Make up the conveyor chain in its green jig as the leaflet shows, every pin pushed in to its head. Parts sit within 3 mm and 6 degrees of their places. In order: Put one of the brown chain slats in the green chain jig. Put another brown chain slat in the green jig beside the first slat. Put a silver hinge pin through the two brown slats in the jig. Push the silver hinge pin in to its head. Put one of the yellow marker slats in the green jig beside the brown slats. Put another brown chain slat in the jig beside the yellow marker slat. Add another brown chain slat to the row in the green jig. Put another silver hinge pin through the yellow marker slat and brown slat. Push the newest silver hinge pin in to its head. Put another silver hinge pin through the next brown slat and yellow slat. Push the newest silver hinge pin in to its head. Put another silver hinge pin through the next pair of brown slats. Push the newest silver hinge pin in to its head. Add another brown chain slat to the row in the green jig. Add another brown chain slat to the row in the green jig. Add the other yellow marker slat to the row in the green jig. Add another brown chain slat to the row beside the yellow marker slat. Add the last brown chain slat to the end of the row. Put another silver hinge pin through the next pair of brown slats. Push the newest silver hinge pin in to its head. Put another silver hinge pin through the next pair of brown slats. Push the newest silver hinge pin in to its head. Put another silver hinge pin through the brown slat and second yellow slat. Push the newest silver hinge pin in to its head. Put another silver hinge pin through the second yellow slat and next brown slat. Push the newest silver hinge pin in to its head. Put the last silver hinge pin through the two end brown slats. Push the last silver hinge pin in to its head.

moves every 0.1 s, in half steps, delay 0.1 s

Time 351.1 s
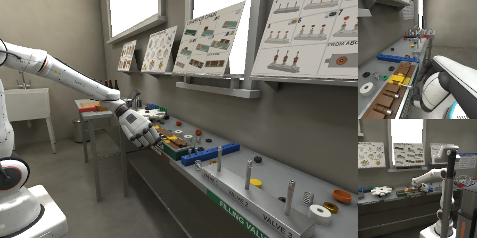C515 R478580451549582529551500414008t524545654i525588657m509562605r486557594l470556584e367489385

R517498503
R516498507
R514496510
R514496510
R516496509
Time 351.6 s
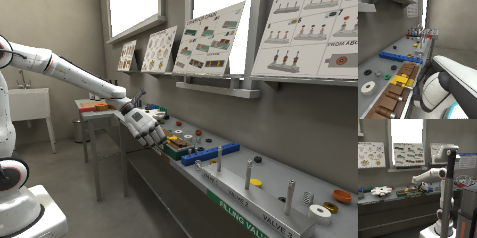C515 R482580453546584528553500415008t524545654i525588657m509562605r486557594l470556584e369489387

R516498507
R516500507
R511498506
R509498505
hold
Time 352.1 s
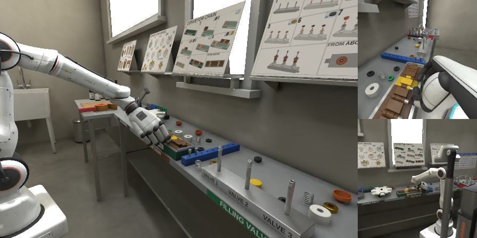C515 R486579455546584528553500415008t523545654i525588657m509562605r486557594l470556584e372489390

Rt502500501
hold
hold
R493494493500498502500t503500502
R485488484497492505500t504500502
R485478472492482510500t502500501
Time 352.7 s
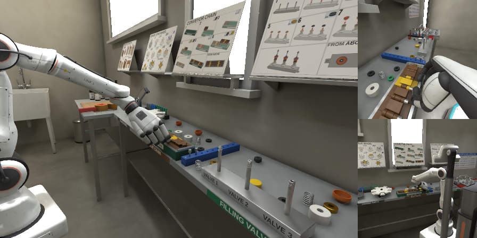C515 R485579454545585529554500416008t525545655i525588657m509562605r486557594l470556584e371489390

R490468465488472514500t499500499
R498464464485462517500
R504468467479456518500
R513472469477454516500
R518474474474454515500
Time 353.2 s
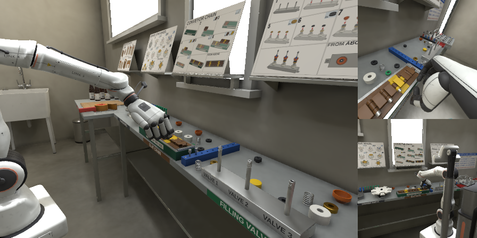C515 R483571445523594526578498438008t524545655i525588657m509562605r486557594l470556584e363488381

R520478476472452511500
R523480480471450509500
R527482481469448508500
R529484481468446504500
R529486483465444500500
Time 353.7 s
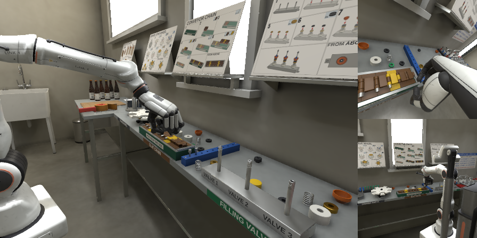C515 R489566438505600506598496481008t524545655i525588657m509562605r486557594l470556584e364488382

R529488483465442496500
R532490484466442492500
R529494483467442488500
R529498483469442485500
R529500481473442483500
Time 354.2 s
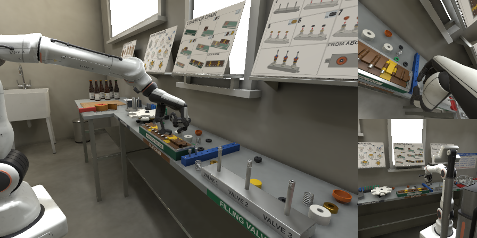C515 R498564432516596478593493537008t524545655i525588657m509562605r486557594l470556584e367489384

R525504483476446480500
R523506484478452480500
R520508484483458483500
R516508487489464484500
R512510490491472485500
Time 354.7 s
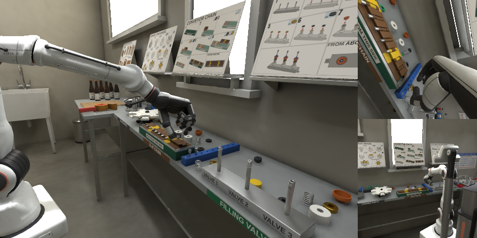C515 R507565428543586471565492575008t524545655i525588657m509562605r486557594l470556584e366488383

R510510490494476487500
R509510492494478491500
R509508492494482491500
R507510495496482491500
R507510493497484492500
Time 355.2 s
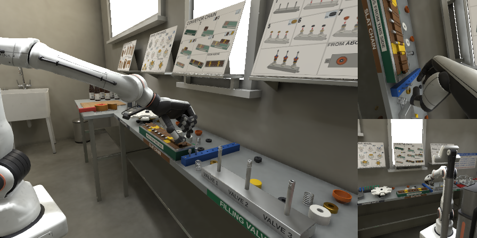C515 R510567426557578476548492587008t524545655i525588657m509562605r486557594l470556584e365488382

R509510492497484492500
R509512494496484491500
R509514494496482491500
R507516495498484490500
R507518495499488492500
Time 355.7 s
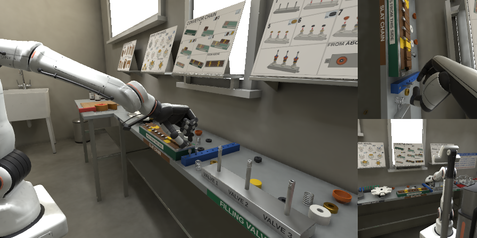C515 R513570424566573483533492594008t524545655i525588657m509562605r486557594l470556584e367489383

R505518495499490494500
hold
R500502500
hold
hold
R499506496
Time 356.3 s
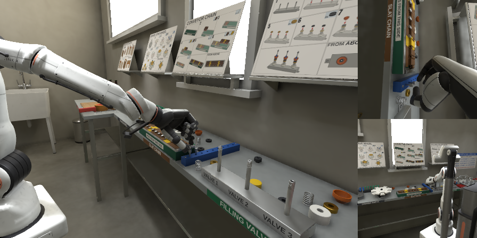C515 R514573424570570487527491596008t524545655i525588657m509562605r486557594l470556584e369489383

R499514492
R499524492
R497528496
R498520500
R500506500
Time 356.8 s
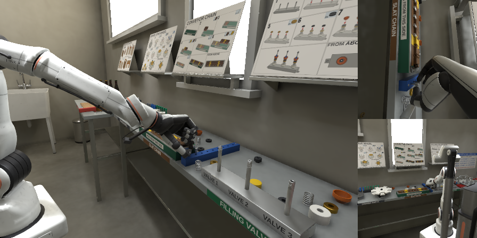C515 R514579423570571487527491596008t524545655i525588657m509562605r486557594l470556584e371489383

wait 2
Rt500503500i500497500
Rt500505500i501495500
Ri501495500
Rt500503500i501494500
Rt500502500i500495500
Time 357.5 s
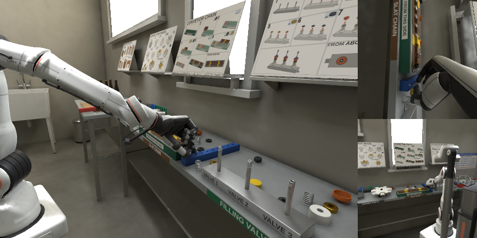C515 R514579423570570487527491596002t524550655i526584657m509562605r486557594l470556584e372489383

Rt500502500i500495500
Rt500499499i500498499
Rt501502498i501496497m500500498r500500498l500500498
Rt501506497i501494496m500499495r500500496l501500496
Rt501508497i501493496r500500496
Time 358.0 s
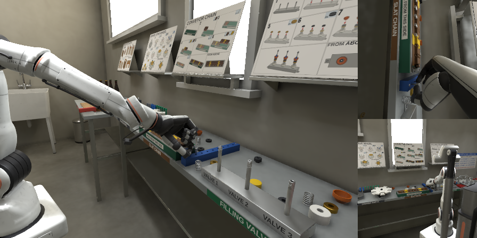C515 R514579423570570487527491596000t524550654i526580657m509562605r486557593l470556584e372489383

Rt500508497i501493497m500500495r500500496l501501496
Rm500500495r500500496l501501496
Rr500500496
Rt501507497m500500496r500501496l500501497
Rm500500496r499501496l500501497
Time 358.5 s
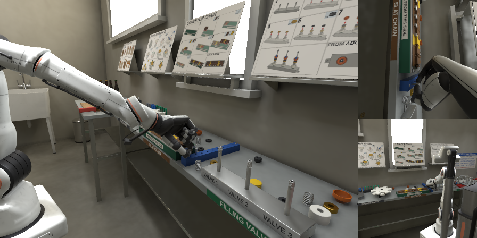C515 R514579423570570487527491596000t524551654i526579656m509561597r486557586l470557578e372489383

R498496500
R498480500m500501496r499501497l500501497
R498462500
R498456500500504502500
R496464501501508506500m500502498r500502498l500501499
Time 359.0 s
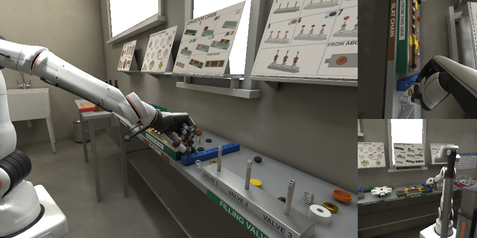C515 R514575423570570487527491596000t524551654i526579656m509562591r486558581l469558573e370489383

R492472503501512508500
R489476506504516509500
R489482506504518511500r500502499
R491484506504518509500
R491482506504518509500
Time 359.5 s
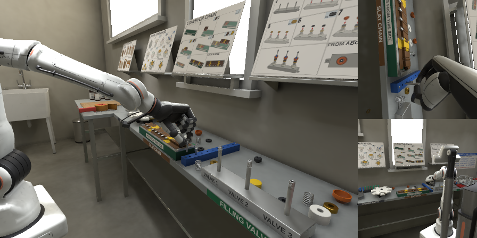C515 R512568424562576480539491592000t524551654i526579656m509564589r486560580l469559572e366488382

R489484504506518511500
R489486504506520511500
R489488504506522511500
R487488506508524513500
R485486507511528514500
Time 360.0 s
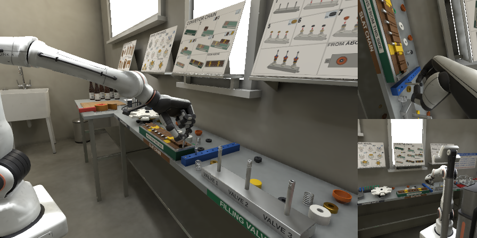C515 R509565425551582475555491583000t524551654i526579656m509564589r486561579l469559572e364488382

R481484507513534516500
R479486508517540517500
R475486509524548518500
R473488509526556520500
R469490510530558519500
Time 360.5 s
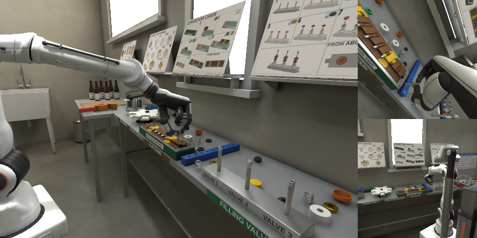C515 R502562427528593475581491558000t524551654i526579656m509564589r486561579l469559572e365488382

R469494510533558516500
R465498508537558512500
R465502508536558508500
R465506508538556505500
R465508510537556502500
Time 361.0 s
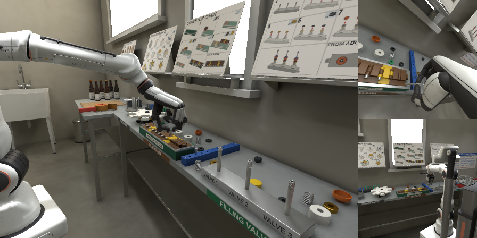C515 R493561431508600498600492504000t524551654i526579656m509564589r486561579l469559572e362489381

R465512510534552498500
R467514510532548494500
R471516509531546490500
R473516511527544489500
R476518512527542489500
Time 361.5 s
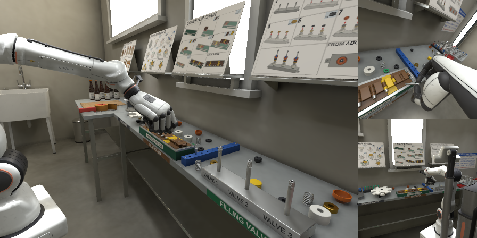C515 R484564435518595526590495456000t524551654i526579656m509564589r486561579l469559572e354489376

R478520512524538488500
R478524514522536484500
R481526518521536482500
R485532521521538482500
R492538522519536482500
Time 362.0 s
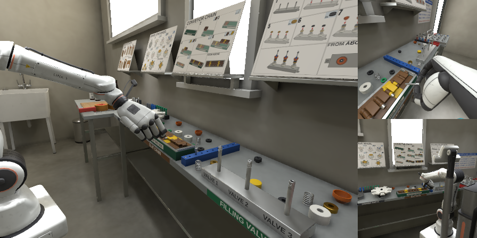C515 R479569440542584535567497426000t524551654i526579656m509564589r486561579l469559572e353490372

R498540523515532481500
R502538522511524484500
R507530517508514490500
R510522512504506497500
R507510505502502500500
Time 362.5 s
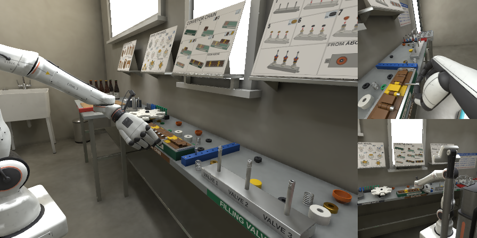C515 R480578445562571532546499411000t524551654i526579656m509564589r486561579l469559572e364488381

hold
hold
hold
hold
R504500501500502500500
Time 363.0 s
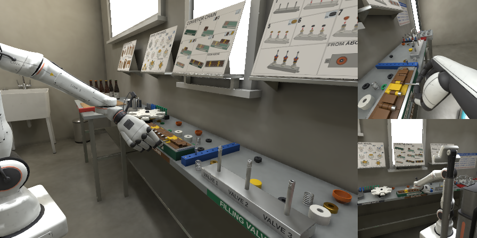C515 R481580446563571532546500411000t524551654i526579656m509564589r486561579l469559572e365488383

R509502503500506498500
R507502503
R505500503
R505498503
R504498501
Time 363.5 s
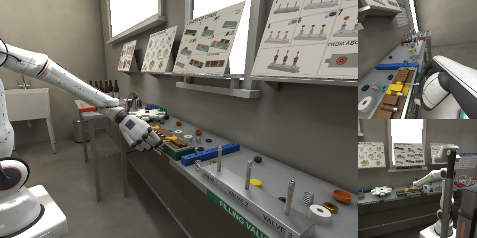C515 R483580447564570530543500410000t524551654i526579656m509564589r486561579l469559572e367489385

R504500501
R504500501
R504500501
R504498501
R504498501
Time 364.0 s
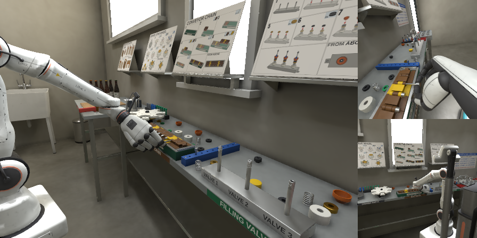C515 R484580448564570530543500410000t524551654i526579656m509564589r486561579l469559572e368489386

R502498502
R504498501498500502500
R505498503
R505498503498500502500
R505498503
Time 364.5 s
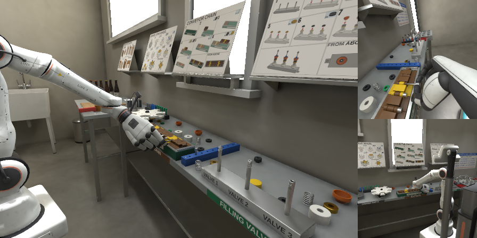C515 R485580448563571530543499410000t524551654i526579656m509564589r486561579l469559572e369489387

R504498501500500502500
R504498501
hold
hold
R500500500
hold
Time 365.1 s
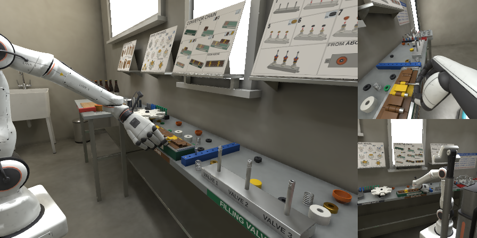C515 R486580449562572530543500410000t524551654i526579656m509564589r486561579l469559572e369489388

hold
hold
Rt501504499i501497499
R502498500t500499500i500499500
Ri500501500
Rt500498500i500501500
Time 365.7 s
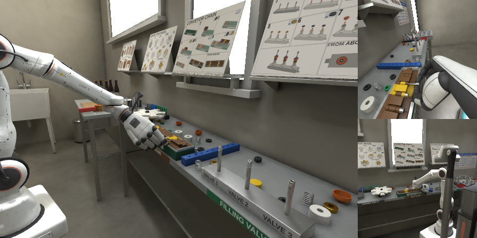C515 R486580449562572530543500410000t524551654i526580657m509564589r486561579l469559572e369489388

Rt500498500i500502500
R498500498t500497500i500503500
R493500495t500494501i499507499m500498506r500498505l501497503
R486500490t500493501m500497510l500498504
R477498484t500496501i499504500m500497511r500497510l501497508
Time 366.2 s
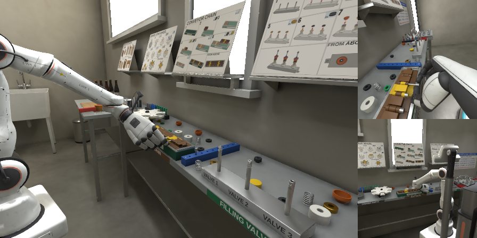C515 R486580449562572530543500410005t524547654i526584657m509564590r486561580l469559573e369489388

R470496481t500501500m499500509r500499506l500500505
R479498485m499501506r499500505l501499503
Rm500500503r500500503l501500502
Rm500500503r500499504l501500502
Rr500500503l500500502
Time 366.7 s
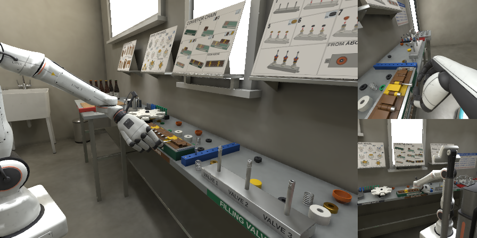C515 R481580446563572530543500410008t524545655i525588657m509561603r486558590l469556580e366488384

R502500498498500502500r500499502l500500503
R506498491494494511500
R511498484489488520500
R517496483490484522500l501499501
R518496489491486520500
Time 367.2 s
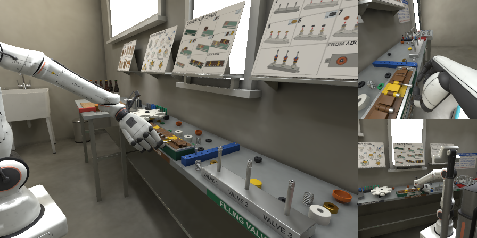C515 R482580444555578529547499412008t524545655i525588657m509561605r486557593l469556584e365488383

R518498497494492513500
R515498505497498505500
R514498508
R514496510
R516496509
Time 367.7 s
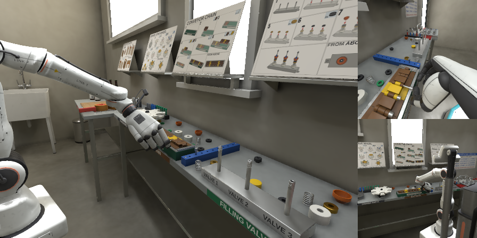C515 R486580444545585528553500415008t524545655i525588657m509561605r486557594l470555585e367489385

R518496509
R516498507
R514498508
R511498506
R509500505
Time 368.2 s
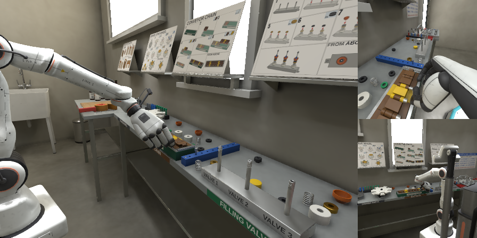C515 R490579446545584528553500415008t524546654i525588657m509561605r486557594l470555585e370489388

hold
R504498501
Rt503499501
hold
Rt504499501
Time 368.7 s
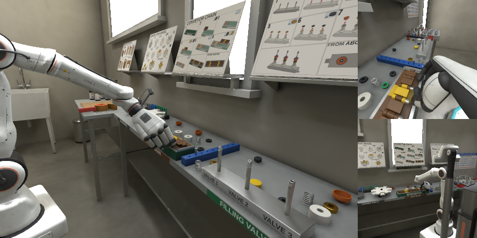C515 R491580447545584528553500415008t522546654i525588657m509561605r486557594l470555585e371489388

R500498498
R492492491498496502500
R485484484497492505500t504499502
R485474474492480510500t501500501
R488466470486468515500t499500500
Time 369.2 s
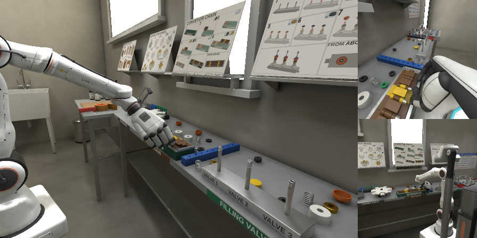C515 R489578445543585529556500417009t526545655i525588657m509561605r486557594l470555585e369489386

R499464472481460518500t498501499
R508468476477454518500
R517472481475452517500
R522474484474452515500
R524478486472450511500
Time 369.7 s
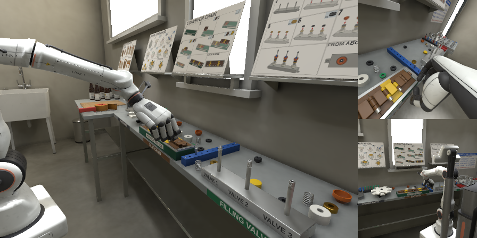C515 R489570438519595524582497444008t525545655i525588657m509561605r486557594l470555585e363489381

R526480487469446508500
R531482490467442506500
R533484492464442502500
R533488494463440498500
R533490494464438492500
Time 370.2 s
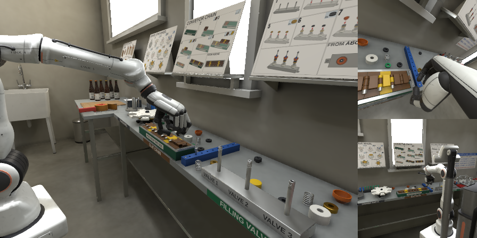C515 R496566434505600499600495492008t525545655i525588657m509561605r486557594l470555585e368489384

R533494494465438488500
R532496494467440486500
R531500492471440483500
R529504493474440480500
R527506491478446480500
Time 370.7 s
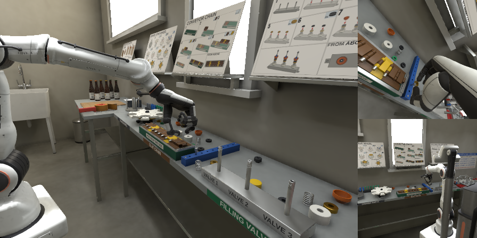C515 R506564431523594474586493550008t525545655i525588657m509561605r486557594l470555585e372489385

R523508492482454481500
R517510493487462482500
R513510496491470483500
R511510496494474487500
R511510494494478489500
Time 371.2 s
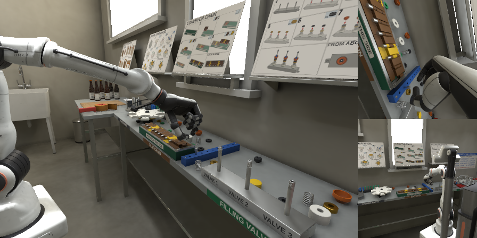C515 R514565429549583473558492581008t525545655i525588657m509561605r486557594l470555585e371489384

R509510494496480489500
R508512497496480491500
R509512496496482491500
R510512498496482491500
R509516496496482491500
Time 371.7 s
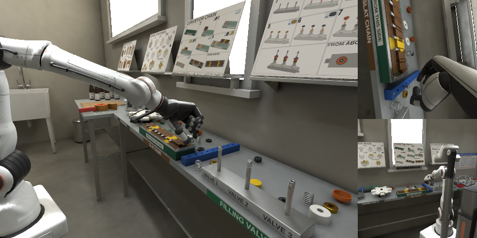C515 R518568429562576479541491591008t525545655i525588657m509561605r486557594l470555585e372489384

R509518496496484491500
R508518497499488492500
R506514497499490494500
R502510500
hold
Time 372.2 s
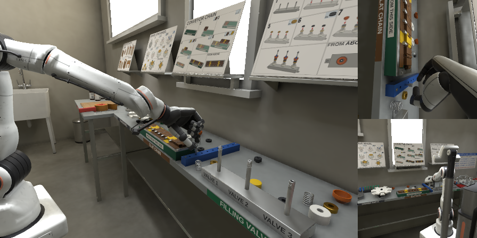C515 R521573428569571486528492596008t525545655i525588657m509561605r486557594l470555585e376489384

hold
hold
hold
R497504494
R498510490
R499522492
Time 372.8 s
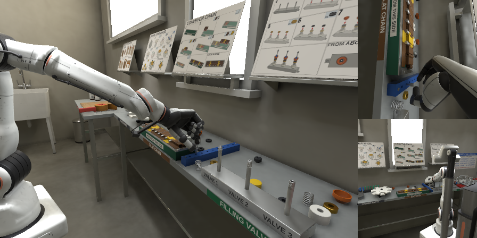C515 R520574427569571486528492596008t525545655i525588657m509561605r486557594l470555585e376489384

R500528498
R498520500
hold
hold
hold
Rt499502500i500497500
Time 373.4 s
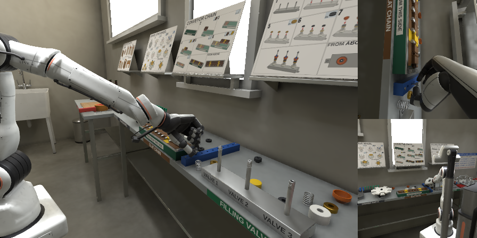C515 R520579427569571486528492596008t525545655i525588657m509561605r486557594l470555585e378490385

Rt500504500i501495500
Rt500504500i501495500
Rt500504500i501495500
Rt500503500i500495500
Rt500503500i500495500
Rt500503500i500494500
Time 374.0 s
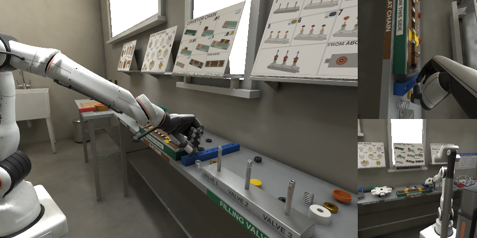C515 R520579427569571486528492596000t524550655i526582657m509561605r486557594l470555585e378490385

Rt500501499i500498499l500500499
Rt501504497i501496496m500500497r500501497l500501497
Rt501507496i502493495m500499495r500500496l501500496
Rt501507496r500500496l501501496
Rt501508497i501493497m500500495r500500496l501501496
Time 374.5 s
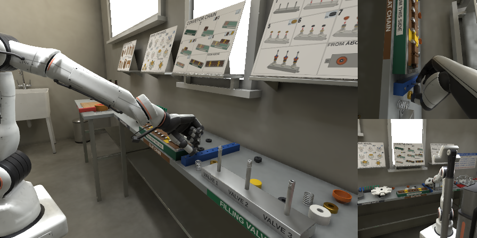C515 R520579427569571486528492596000t525551654i526579656m509561603r486557591l470556582e378490385

Rm500500495r500500496l501501496
Rr500501496
Rm500500496r500501496l500501497
R500496500m500500496r499501496l500501497
R500480500
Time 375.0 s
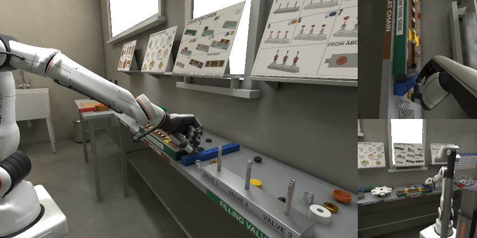C515 R520579427569571486528492596000t524552654i526579656m509561596r486557585l470557577e378490385

R498462500m500501496r499501497l500501497
R496458499500504502500
R494464501503508504500
R492472501503512508500m500502498r500502498l500501499
R490476502504516509500
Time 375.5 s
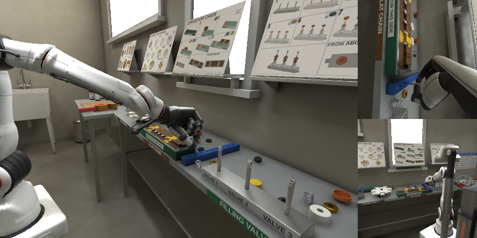C515 R520571427568572485530491595000t524552654i526579656m509562590r486558581l469559573e374489384

R490478502504516509500
R488482502504518509500
R488484502504518511500
R488484502506520511500
R488484500506522511500
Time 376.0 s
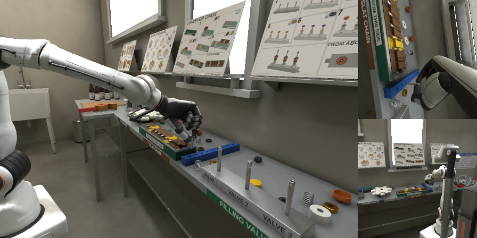C515 R517566427558578478545491589000t524552654i526579656m509564589r486560579l469560572e371489384

R486486502506524513500
R486484502509526515500
R484486501513532516500
R480484500517538517500
R476484500520546519500
